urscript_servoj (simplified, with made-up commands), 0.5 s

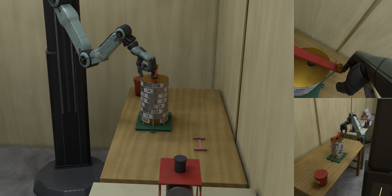R joints -40 29 102 12 -95 -17, 533 439 336, 2 0 -100, 49 87 1, 23, tips 19 27 149, 19 86 150, 8 53 90, -14 48 80. Torso joints 787. Base. Camera 2604 59 985, -92 17 -35, 18 98 0
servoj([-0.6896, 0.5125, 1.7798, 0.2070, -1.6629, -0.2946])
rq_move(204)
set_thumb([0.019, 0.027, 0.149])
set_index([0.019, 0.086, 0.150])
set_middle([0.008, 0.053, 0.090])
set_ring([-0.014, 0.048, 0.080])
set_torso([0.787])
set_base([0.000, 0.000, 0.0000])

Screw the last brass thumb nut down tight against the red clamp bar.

servoj([-0.7191, 0.5455, 1.7153, 0.2498, -1.6508, -0.3277])
rq_move(223)
set_thumb([0.020, 0.027, 0.149])
set_index([0.022, 0.071, 0.147])
set_middle([0.008, 0.053, 0.089])
set_base([-0.001, 0.000, 0.0011])
